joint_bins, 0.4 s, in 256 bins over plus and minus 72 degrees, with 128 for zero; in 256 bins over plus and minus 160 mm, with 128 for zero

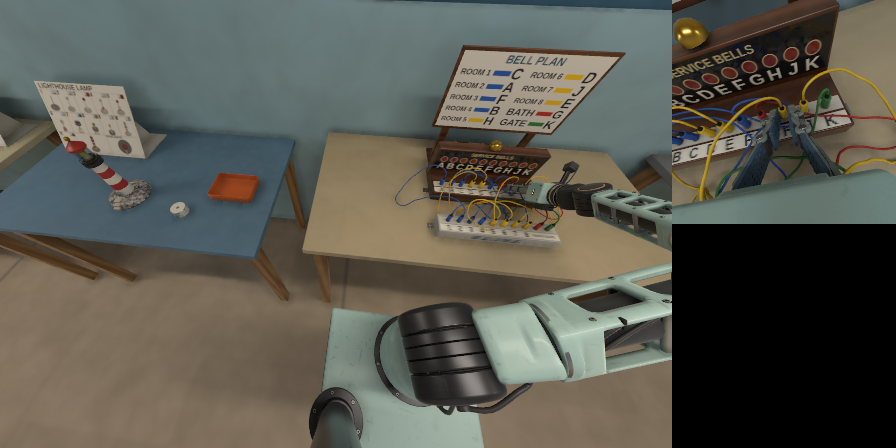R joints 77 70 48 80 -4 14 118, 622 -436 73, 74 0 -67, 0 -100 0, 15. Torso joints 404. Base. Camera -11 144 687, 54 7 -84, 13 -99 0

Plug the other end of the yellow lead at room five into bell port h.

131 127 130 131 125 128 130 51 128 128 128 128
